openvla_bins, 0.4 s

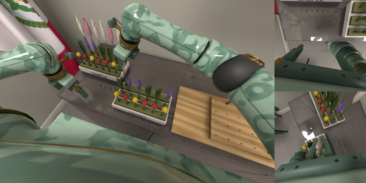R -67 -131 490, -30 32 90, 49 -76 43, 21. L -284 -10 508, 3 45 89, 85 46 -27, 110. Base. Camera 637, 0 -50 -86

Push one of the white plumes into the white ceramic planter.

128 132 135 128 128 128 39 128 128 128 128 128 128 255 128 128 128
